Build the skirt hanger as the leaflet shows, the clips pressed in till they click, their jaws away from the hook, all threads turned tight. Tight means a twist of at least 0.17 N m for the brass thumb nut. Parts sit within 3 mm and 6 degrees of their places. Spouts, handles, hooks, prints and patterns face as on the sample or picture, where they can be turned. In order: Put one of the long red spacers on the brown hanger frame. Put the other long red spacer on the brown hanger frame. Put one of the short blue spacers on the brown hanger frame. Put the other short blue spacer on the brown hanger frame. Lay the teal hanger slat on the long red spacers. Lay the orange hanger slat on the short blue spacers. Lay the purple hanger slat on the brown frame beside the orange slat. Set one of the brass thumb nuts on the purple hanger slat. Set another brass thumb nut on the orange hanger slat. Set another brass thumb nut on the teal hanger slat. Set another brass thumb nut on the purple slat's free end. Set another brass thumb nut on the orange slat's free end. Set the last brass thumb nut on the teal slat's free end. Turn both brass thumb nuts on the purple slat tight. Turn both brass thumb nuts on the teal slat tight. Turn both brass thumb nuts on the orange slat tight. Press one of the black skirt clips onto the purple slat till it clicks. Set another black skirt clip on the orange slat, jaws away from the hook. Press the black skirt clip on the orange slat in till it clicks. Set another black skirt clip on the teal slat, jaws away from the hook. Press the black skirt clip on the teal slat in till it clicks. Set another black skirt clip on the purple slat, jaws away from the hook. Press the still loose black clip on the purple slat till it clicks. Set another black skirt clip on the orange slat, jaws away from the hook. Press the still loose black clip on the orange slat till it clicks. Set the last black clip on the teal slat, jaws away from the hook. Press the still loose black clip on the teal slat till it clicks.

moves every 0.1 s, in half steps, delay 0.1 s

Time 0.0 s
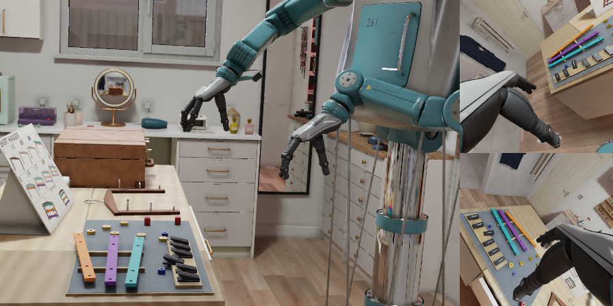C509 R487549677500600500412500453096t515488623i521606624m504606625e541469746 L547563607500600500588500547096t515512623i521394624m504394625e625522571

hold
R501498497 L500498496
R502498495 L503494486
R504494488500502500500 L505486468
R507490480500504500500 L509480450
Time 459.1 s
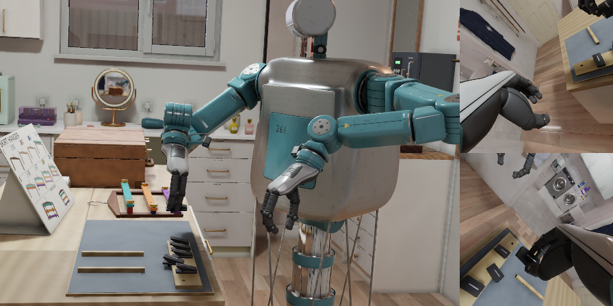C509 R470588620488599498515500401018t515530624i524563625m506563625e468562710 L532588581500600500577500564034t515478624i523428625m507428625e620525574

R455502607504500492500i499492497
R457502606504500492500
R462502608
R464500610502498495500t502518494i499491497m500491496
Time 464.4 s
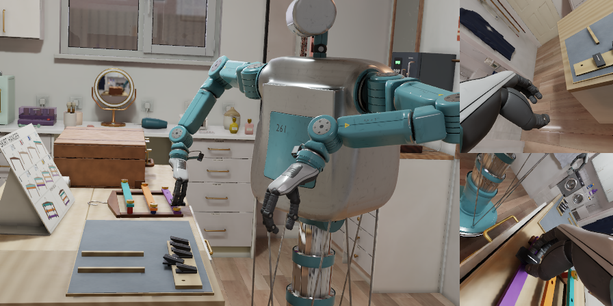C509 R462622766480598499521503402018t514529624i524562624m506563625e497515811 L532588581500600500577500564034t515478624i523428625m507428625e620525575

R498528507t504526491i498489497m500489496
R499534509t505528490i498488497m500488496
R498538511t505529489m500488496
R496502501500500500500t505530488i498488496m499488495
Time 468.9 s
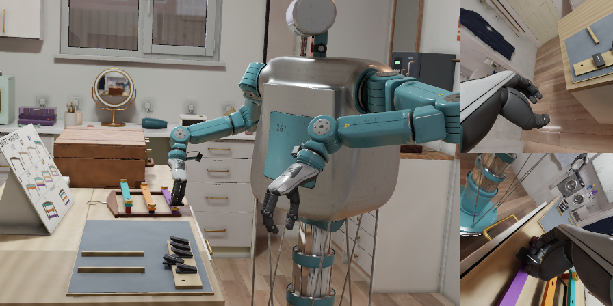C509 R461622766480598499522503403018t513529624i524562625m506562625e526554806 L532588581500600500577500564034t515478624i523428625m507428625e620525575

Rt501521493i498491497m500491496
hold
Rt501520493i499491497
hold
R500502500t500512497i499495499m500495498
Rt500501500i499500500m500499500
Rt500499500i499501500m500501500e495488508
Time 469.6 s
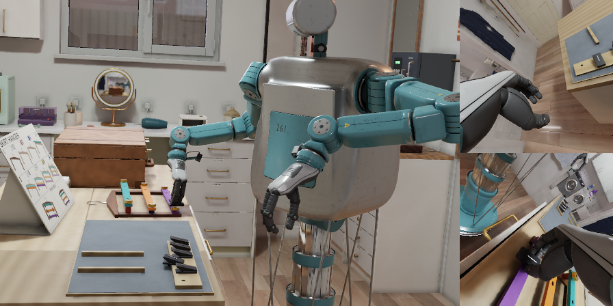C509 R460622766480598499522503403019t513528624i524562625m507562624e528558804 L532588581500600500577500564034t515478624i523428625m507428625e620525575

Rt500499500i500502500m500502500
R498498501t500499500i500502500m500502500e492480512
R500492500t500498500i500503500m500503500e490476512
R500480500t501494500i500507500m500507500e493470515
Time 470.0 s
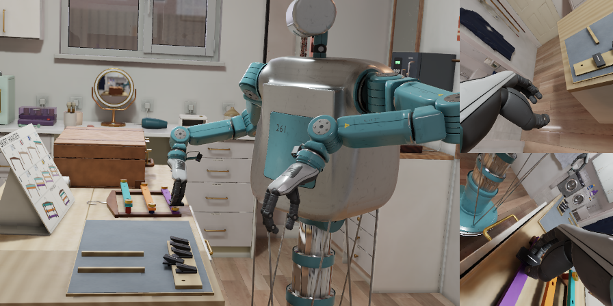C509 R460622766480598499522503403023t513526624i523564625m507564625e527555806 L532588581500600500577500564034t515478624i523428625m507428625e620525574

R500468500t501495500e494462519
R499452498t501497500e491450522
R500440500499500498500e490436525
R500438500t501500500e489432523
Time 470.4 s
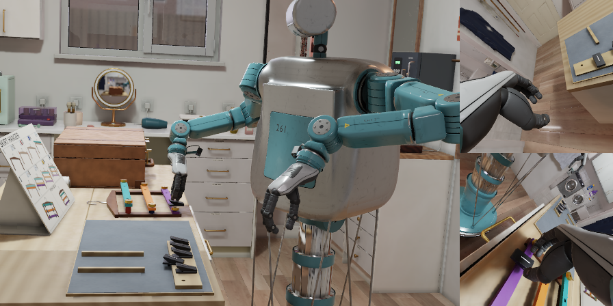C509 R460616766480598499522503403034t514521624i523571625m507571625e525547810 L532588581500600500577500564034t515478624i523428625m507428625e620525574

R502446499e490436519
R499458498e498458511
R499470498e500480504
R500484500e501490502
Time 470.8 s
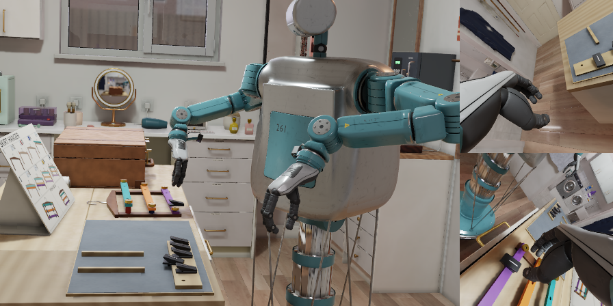C509 R461604766481598499522503403035t515521624i523571625m507572625e523535814 L532588581500600500577500564034t515478624i523428625m507428625e620525575

hold
R500498500
hold
hold
hold
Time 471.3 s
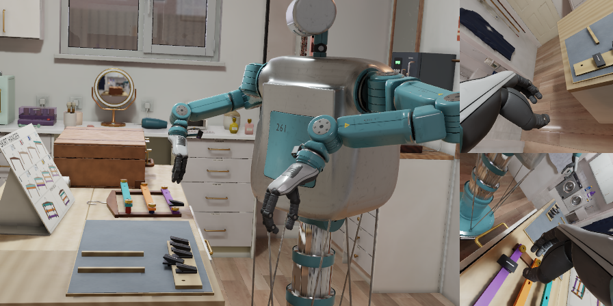C509 R460602766481598499522503403035t515521624i523571625m507572625e524533814 L532588581500600500577500564034t515478624i523428625m507428625e620525575

B496494509
B488484526
B479473544
B474465555
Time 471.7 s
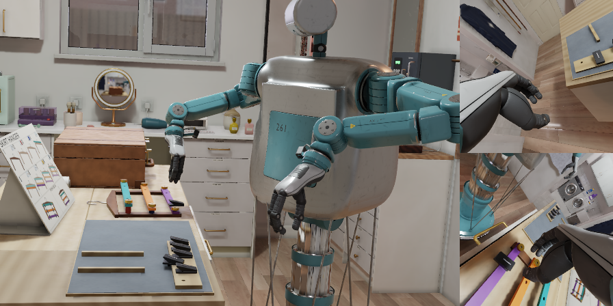C509 R457602765481598498527503404035t515521624i523571625m507572625e520533816 L538589584500600500574500567034t515478624i523428625m507428625e624525580

B472461559
B474464555
B480472544
B488483527
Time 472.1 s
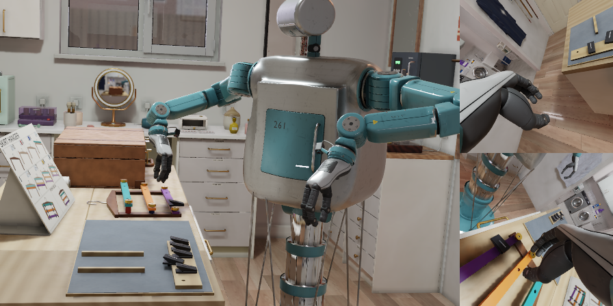C509 R447602765482598495541503409035t515521624i523571625m507572625e499533825 L554588599500600500563500578034t515478624i523428625m507428625e642525610

hold
hold
hold
hold
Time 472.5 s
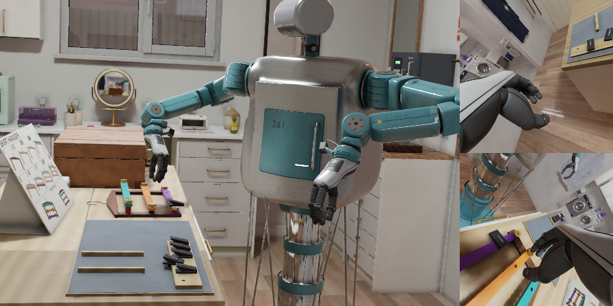C509 R444602764482598494546503411035t515521624i523571625m507572625e493533827 L559588603500600500559500581034t515478624i523428625m507428625e646525619

hold
hold
hold
hold
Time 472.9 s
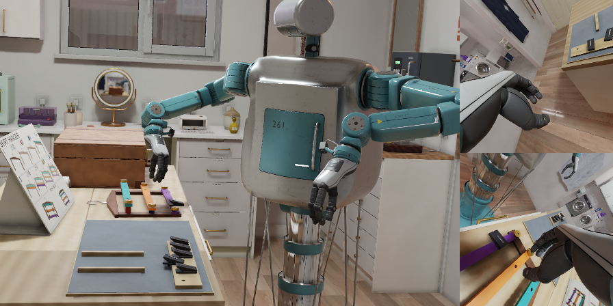C509 R444602764482598494546503411035t515521624i523571625m507572625e493533827 L559588603500600500559500581034t515478624i523428625m507428625e645525619

Re507520497
Re519546493
Re521558488
Re522562483
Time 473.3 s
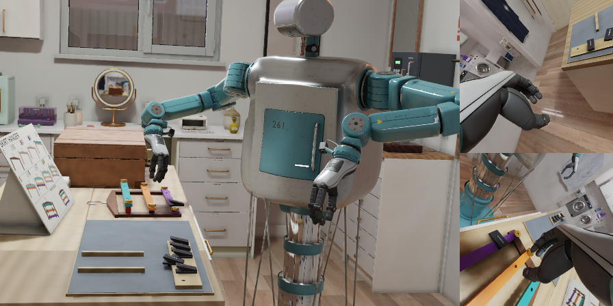C509 R444602765482598494546503411035t515521624i523571625m507572625e495538826 L559588603500600500559500581034t515478624i523428625m507428625e645525619

Re520562480
Re517562477
Re510544481
hold
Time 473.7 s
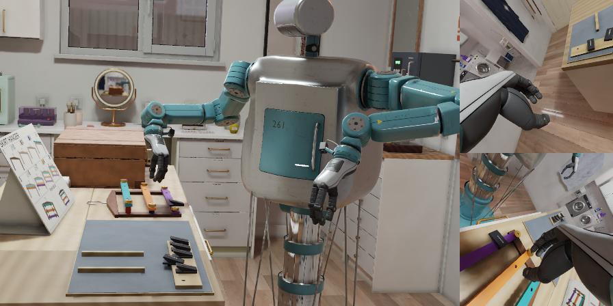C509 R444602764482598494546503411035t515521624i523571625m507572625e499550822 L559588603500600500559500581034t515478624i523428625m507428625e645525619

hold
hold
R501500491
R505500479e491486505
R509500460500502500500e480472510
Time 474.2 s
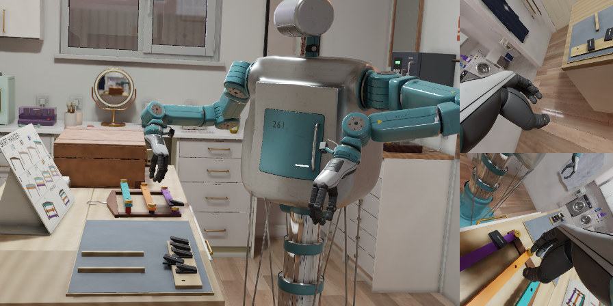C509 R444602764482598494546503411035t515521624i523571625m507572625e499553821 L559588603500600500559500581034t515478624i523428625m507428625e645525619

R512502442500504500500e469458514
R518502418500506500500e448450509
R523502402498506501500e427444500
R526502392497506499500
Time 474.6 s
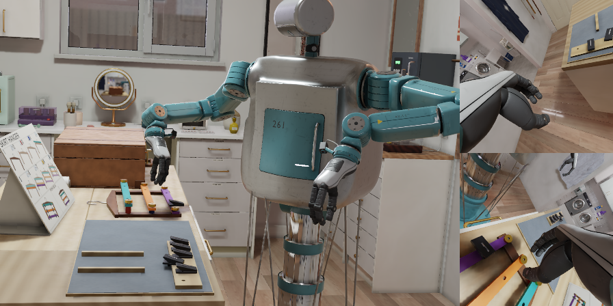C509 R446602752482598495543504410035t515521624i523571625m507572625e492545823 L559588603500600500559500581034t515478624i523428625m507428625e645525619

R525502390497506499500e407472469
R524502388498506501500e389458454
R524502388498506501500e372440433
R524502388498506501500e363426404
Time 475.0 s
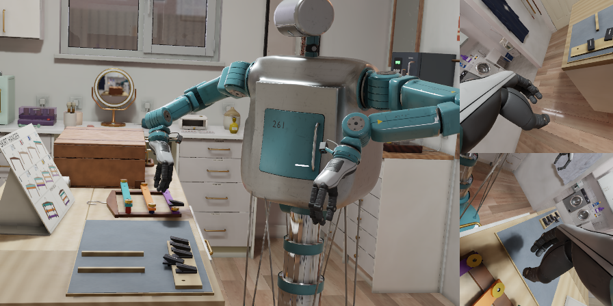C509 R451603730481598495539503408035t515521624i523571625m507572625e472537817 L559588603500600500559500581034t515478624i523428625m507428625e645525619

R524502386498506501500e369426378
R524502386497506499500e389434358
R524502388497506499500e414460357 Le500498500
R525500386497504499500e440490364
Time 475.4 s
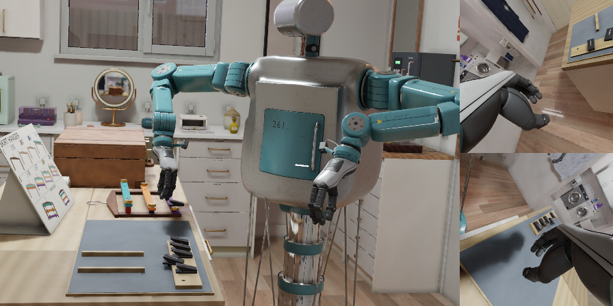C509 R456604710481598496536503407035t515521624i523571625m507572625e446522794 L559588603500600500559500581034t515478624i523428625m507428625e645525619

R527502385497506499500e460516376
R525502386498508501500e473520378
R524502388498508501500e484514378
R524500386498506501500e494514382
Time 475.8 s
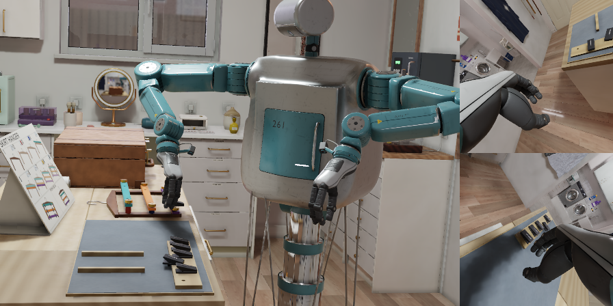C509 R462604684482598496532502405035t515521624i523571625m507572625e436522766 L559588603500600500559500581034t515478624i523428625m507428625e645524619

R524500388498506501500e504512385
R524500388498506501500
R523502391498506501500
R523502391498506501500
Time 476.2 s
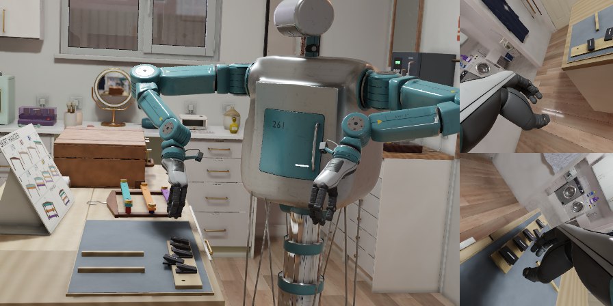C509 R467605663481598497528502404035t515521624i523571625m507572625e436525741 L559588603500600500559500581034t515478624i523428625m507428625e645524619

R523502391498506501500
R524502388497506499500
R524502388497506499500e552508406
R523502391498506501500e559506407
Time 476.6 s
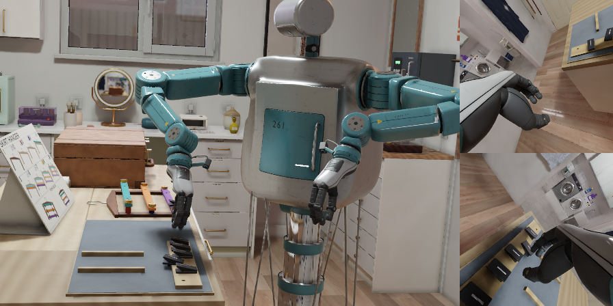C509 R472605637482598497523501403035t515521624i523571625m507572625e444527720 L559588603500600500559500581034t515478624i523428625m507428625e645524619

R522502393498506501500e566508413
R520504405498504501500
R515504420498504501500
R509516445
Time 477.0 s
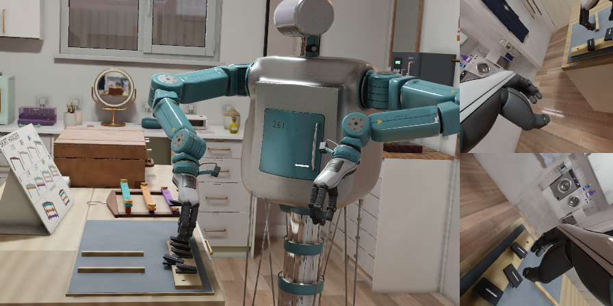C509 R477606618482598497519501402035t515521624i523571625m507572625e457529702 L559588603500600500559500581034t515478624i523428625m507428625e645524619

R504528466498502501500
R501530485
R500524494
R499514498
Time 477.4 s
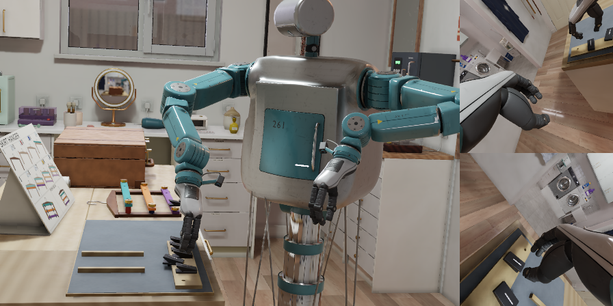C509 R479610607482598497517501402035t515521624i523571625m507572625e466534696 L559588603500600500559500581034t515478624i523428625m507428625e645524619

hold
R498500501
hold
hold
R500506500
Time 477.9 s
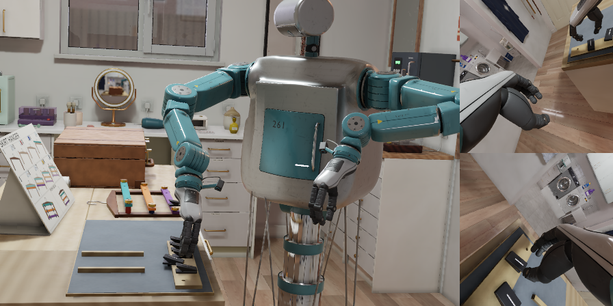C509 R479612607482598497517500402035t515521624i523571625m507572625e466535696 L559588603500600500559500581034t515478624i523428625m507428625e645524619

R498516501500502500500
R498526501500504500500
R498532501500504500500
R501534502
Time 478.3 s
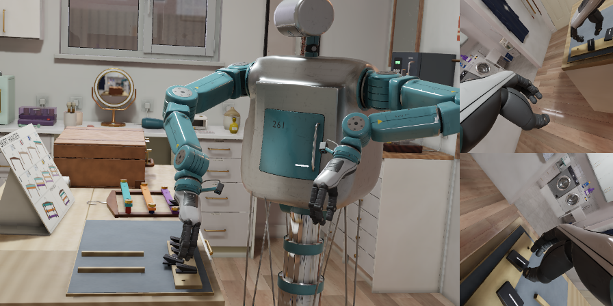C509 R479615607482598497516500401035t515521624i523571625m507572625e467537696 L559588603500600500559500581034t515478624i523428625m507428625e645524619

R501530502
R500524500
R500516500
R500510500
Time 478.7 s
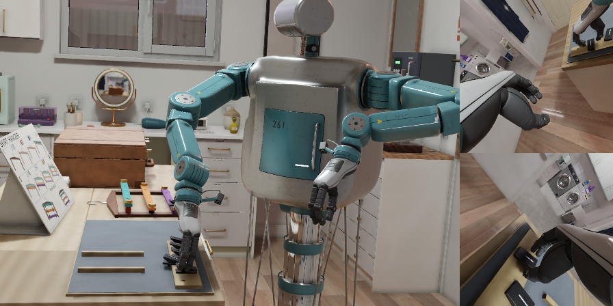C509 R479621607482598497515500401035t515521624i523571625m507572625e470541695 L559588603500600500559500581034t515478624i523428625m507428625e645524619

hold
hold
hold
Rt500506500i501496501m499495501
Ri501491501m499490501
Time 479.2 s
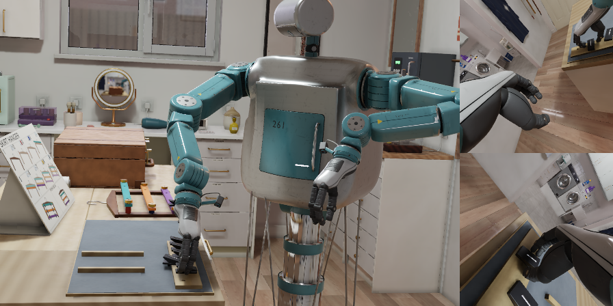C509 R479623607482598497515500401035t515521624i523571625m507571625e471542695 L559588603500600500559500581034t515478624i523428625m507428625e645524619

Ri500496500m500496500
Rt500505500i500494500m500495500
Rt500504500
Rt500501500i500499500m500499500
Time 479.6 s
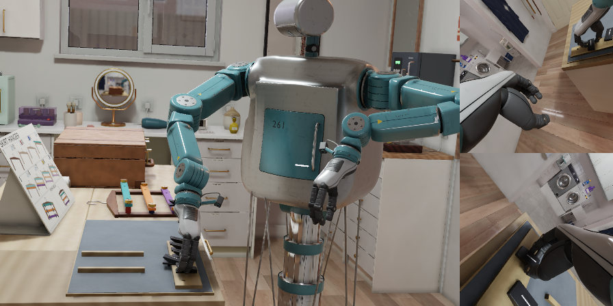C509 R479622607482598497515500401022t515528625i524565626m506565626e471542695 L559588603500600500559500581034t515478624i523428625m507428625e645524619

Rt500505498i499497498m500498498
Rt501511497i499495498m500495498
Rt501515496i499493498m500494498
Rm500494498
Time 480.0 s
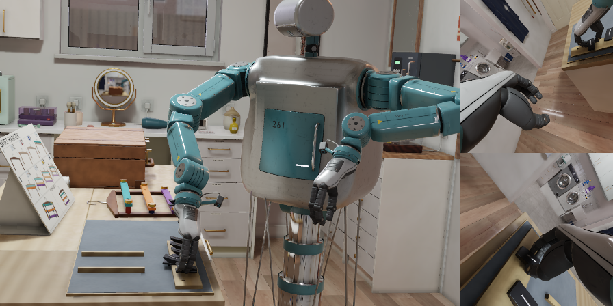C509 R479622607482598497515500401020t515529624i524564625m506564625e471542695 L559588603500600500559500581034t515478624i523428625m507428625e645524619

R500498500i499492498m499493497
R500492500
R500484500
R500474500e489476500
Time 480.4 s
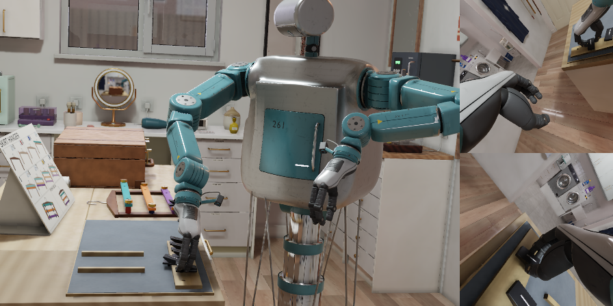C509 R479621607482598497515500401019t515529624i524563625m506563625e470542695 L559588603500600500559500581034t515478624i523428625m507428625e645524619

R500468500
R500464500
R500470500
R500478500
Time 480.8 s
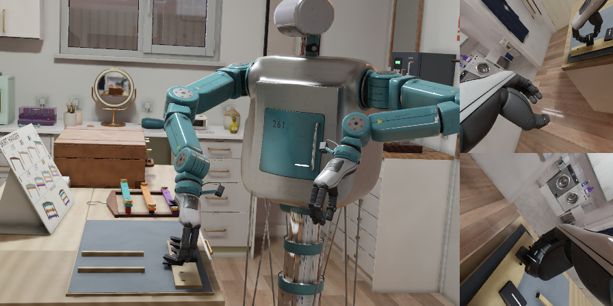C509 R479615607481598497515500401019t515529624i524563625m506563625e468537696 L559588603500600500559500581034t515478624i523428625m507428625e645524619

R500490500
R500496500
hold
hold
hold
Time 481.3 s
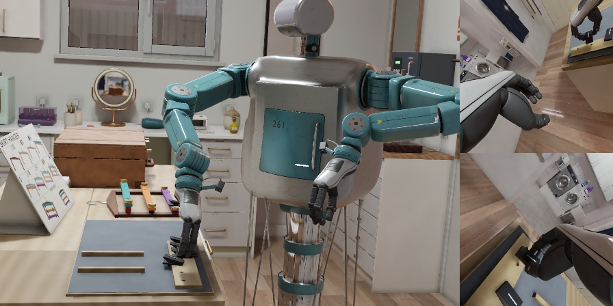C509 R479613607482598497515500401019t515529624i524563625m506563625e466535696 L559588603500600500559500581034t515478624i523428625m507428625e645524619

R499490503t502520494i498489497m500491497
R497482510t502521493i498489496m500490496
R494472524t503522492i498488496m500489496
R491468540t503521493m500490496
R484474559
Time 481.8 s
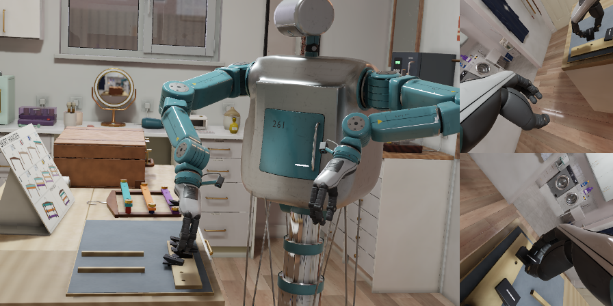C509 R478609609481598497515500401018t515529624i523563625m506563625e463533698 L559588603500600500559500581034t515478624i523428625m507428625e645524619

R481488580e439478559
R476498596e436482573
R474500606500498500500t502520494i499490497
R473500610
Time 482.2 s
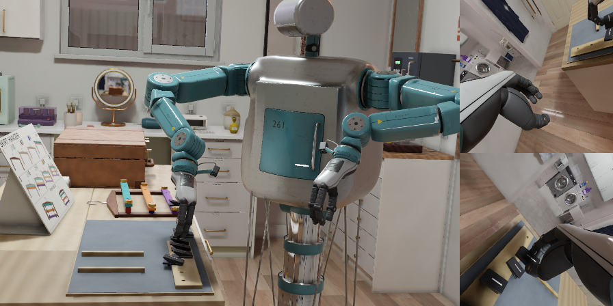C509 R474606625481598497515500401018t515529624i523563625m507563625e451528710 L559588603500600500559500581034t515478624i523428625m507428625e645524619

R474500612
R475502610t502519494m499491497
R475502605502498499500t502518494m499492497
R478502589t502518495i498491497e477488581
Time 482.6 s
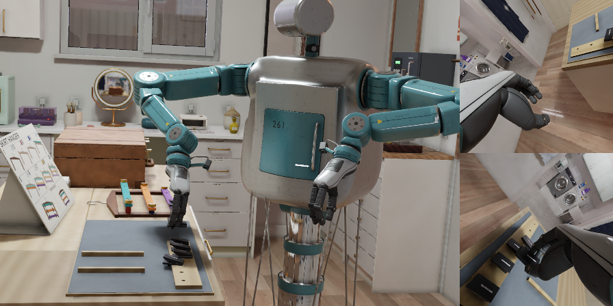C509 R470606645481598496516499401018t515529624i524563625m507563625e440528730 L559588603500600500559500581034t515478624i523428625m507428625e645524619

R482502573t502517495
R489500549
R494500530
R497500514
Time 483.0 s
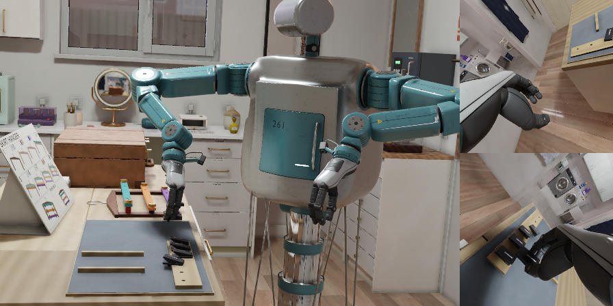C509 R465606663481598496517499401019t515529624i523563625m507563625e436526745 L559588603500600500559500581034t515478624i523428625m507428625e645524619

hold
hold
hold
Re501510504
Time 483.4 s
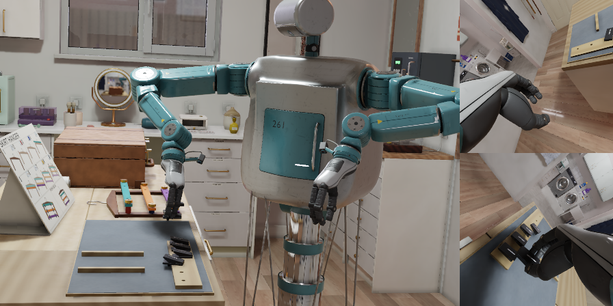C509 R465606665481598496517500401019t515529624i523563625m506563625e436526747 L559588603500600500559500581034t515478624i523428625m507428625e645524619

Re504532516
Re505548526
Re508554527
Re511554524
